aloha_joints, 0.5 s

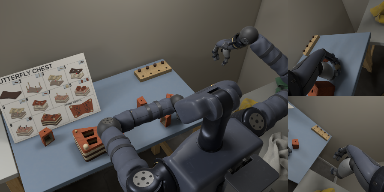R joints 125 95 -92 117 85 -87 27, 418 -451 253, 0 0 -100, 100 -9 0, 32, tips 15 23 124, 23 70 126, 6 71 125, -10 40 66, -22 39 60. L joints 77 -7 -93 93 45 -69 61, 415 -226 16, 0 0 -100, -70 71 0, 13, tips 15 -32 124, 24 -61 126, 7 -61 125, -10 -40 59, -21 -40 54. Torso joints 672. Base. Camera -297 500 1147, 57 -42 -71, -58 -81 1
[1.342, -0.115, -1.618, 1.628, 0.787, -1.211, 1.062, 0.14, 0.015, -0.032, 0.124, 0.024, -0.061, 0.126, 0.007, -0.061, 0.125, -0.010, -0.040, 0.059, -0.021, -0.040, 0.054, 2.186, 1.653, -1.613, 2.044, 1.487, -1.526, 0.472, 0.34, 0.015, 0.023, 0.124, 0.023, 0.070, 0.126, 0.006, 0.071, 0.125, -0.010, 0.040, 0.066, -0.022, 0.039, 0.060, 0.672, 0.000, 0.000, 0.000]

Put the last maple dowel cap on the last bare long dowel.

[1.410, -0.093, -1.534, 1.676, 0.870, -1.281, 1.032, 0.00, 0.016, -0.041, 0.122, 0.023, -0.056, 0.124, 0.006, -0.057, 0.123, -0.010, -0.041, 0.057, -0.021, -0.041, 0.051, 2.186, 1.652, -1.612, 2.045, 1.487, -1.526, 0.473, 0.34, 0.015, 0.023, 0.124, 0.023, 0.071, 0.126, 0.006, 0.071, 0.125, -0.010, 0.040, 0.066, -0.021, 0.039, 0.059, 0.672, 0.000, 0.000, 0.000]
